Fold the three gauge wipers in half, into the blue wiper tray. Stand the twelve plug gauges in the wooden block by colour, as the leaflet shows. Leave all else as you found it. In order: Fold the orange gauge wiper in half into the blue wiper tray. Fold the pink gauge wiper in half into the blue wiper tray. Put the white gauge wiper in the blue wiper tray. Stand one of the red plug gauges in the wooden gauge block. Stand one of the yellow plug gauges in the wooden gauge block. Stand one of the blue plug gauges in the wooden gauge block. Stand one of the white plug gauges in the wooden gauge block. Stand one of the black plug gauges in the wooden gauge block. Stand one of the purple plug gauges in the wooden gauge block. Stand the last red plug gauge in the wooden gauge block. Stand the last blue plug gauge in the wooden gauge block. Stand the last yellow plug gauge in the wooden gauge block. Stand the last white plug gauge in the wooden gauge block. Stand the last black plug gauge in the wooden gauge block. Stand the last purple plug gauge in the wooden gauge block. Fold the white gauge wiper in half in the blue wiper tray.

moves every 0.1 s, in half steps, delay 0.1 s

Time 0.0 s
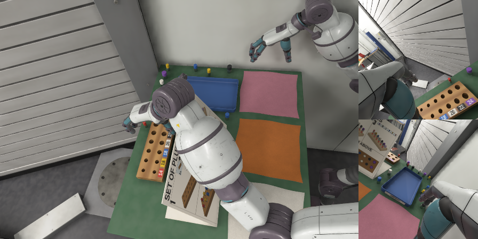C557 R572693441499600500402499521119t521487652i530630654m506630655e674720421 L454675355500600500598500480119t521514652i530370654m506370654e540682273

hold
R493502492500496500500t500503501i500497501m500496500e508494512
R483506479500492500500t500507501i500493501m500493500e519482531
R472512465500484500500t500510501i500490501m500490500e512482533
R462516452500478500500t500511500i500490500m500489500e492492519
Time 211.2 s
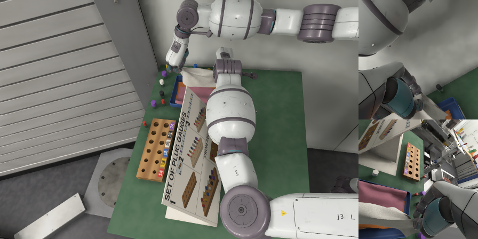C557 R475696447496594535434524428000t522550651i530568654m506566653e599644426 L521696437489594532494531405000t521451651i530432653m506433653e523655281

R506530528507506501500 L506530525
R503536510 L501536508
R500532500 L500534500
R500522497 L501524498
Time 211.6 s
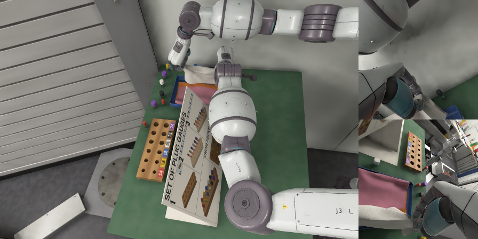C557 R477702453498592539431527433000t522550651i530568654m506566653e601645427 L523702443490592538495538408000t521451651i530432653m506433653e526659284

R500510500
L500504500
R500502500 L500502500
hold
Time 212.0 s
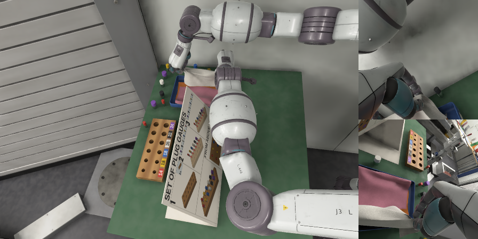C557 R476705453498592540431528433000t522550651i530568654m506566653e601646426 L523705443490592539495538408000t521451651i530432653m506433653e527660284

hold
hold
hold
hold
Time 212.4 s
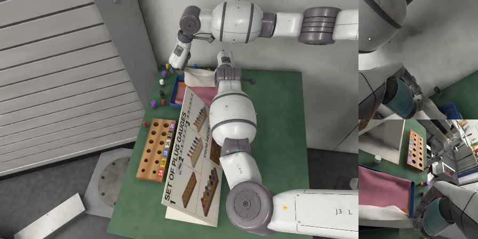C557 R476705453498592540431528433000t522550651i530568654m506566653e601646426 L523705443490592539495538408000t521451651i530432653m506433653e527661284

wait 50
R499502494 L500502497
R497504490 L499504492
R497508485 L498506486
R497510482 L497508482501500498500
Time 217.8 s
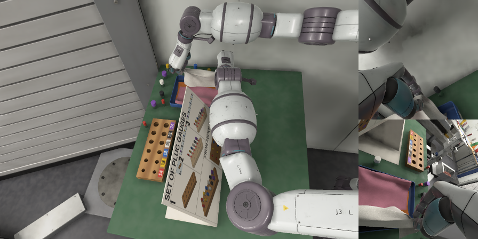C557 R476706452498592540431527433000t522550651i530568654m506566653e601647425 L523706442490592539495538408000t521451651i530432653m506433653e527661283

R495512478501498498500e498500496 L496512479
R495512478 L495514478
R495512478500498500500 L496514479
R496516476 L496514479
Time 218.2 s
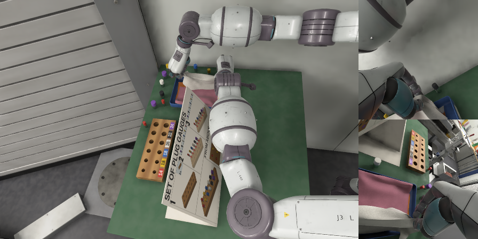C557 R475708448498591540432528432000t522550651i530568654m506566653e600647425 L522708438491592539495539408000t521451651i530432653m506433653e527662279

R495518478498498499500 L497518478
R493514479 L495516478
R495516481498498499500 L495516478498500499500
R496518479497496500500 L496518479
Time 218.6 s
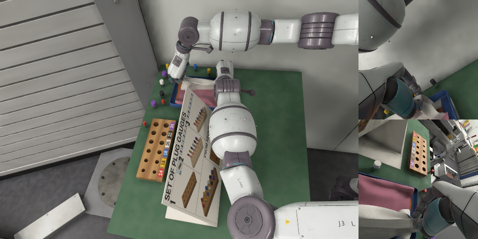C557 R474711443498592539433528431000t522550651i530568654m506566653e599649422 L521711433491592539495539408000t521451651i530432653m506433653e527663274

R495518481 L495518481
R495518481 L497518482499500502500
R497518482500498500500 L495516483
R497514485 L497514485497500500500
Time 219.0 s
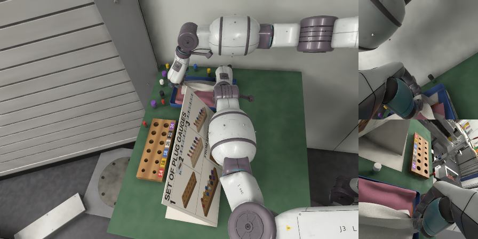C557 R473715439497592538434527430000t522550651i530568654m506566653e598651420 L520715429490592538495538408000t521451651i530432653m506433653e527664271

R499510489498498499500 L497512488
R498508493 L499508492
hold
hold
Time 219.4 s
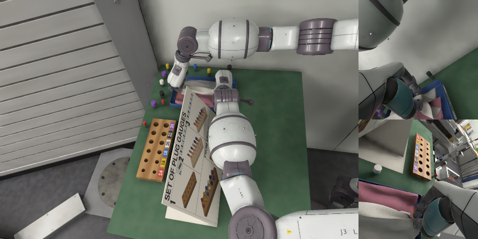C557 R473717437497593538435527429000t522550651i530568654m506566653e597651418 L520717427490592537495537407000t521451651i530432653m506433653e527664269

hold
hold
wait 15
R500490500499500502500 L500490500
R500478500496498502500 L500478500497500500500
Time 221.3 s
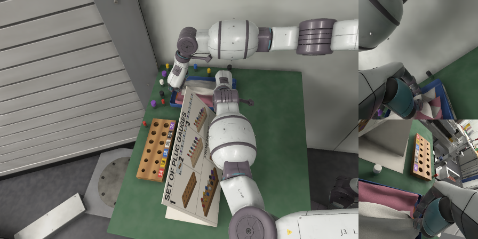C557 R473717437497593538435527429000t522550651i530568654m506566653e597651418 L520717427491592537495537407000t521451651i530432653m506433653e527664269

R502462501492498501500 L500462500493502502500
R501454498489498501500 L500454500489502504500
R500448497486498502500 L500446497485500503500
R499446494483500502500 L499446494482500503500
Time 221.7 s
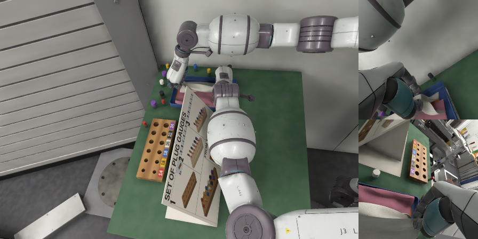C557 R473710436496594533436523427000t522550651i530568654m506566653e598650420 L519710426489594534494533406000t521451651i530432653m506433653e525660270

R499444492479500504500 L496442492478500505500e474444520
R496446486478502505500 L497446488475500506500e473438524
R495452481478502505500 L495450481473500504500
R494462475478502505500 L494462475471500505500
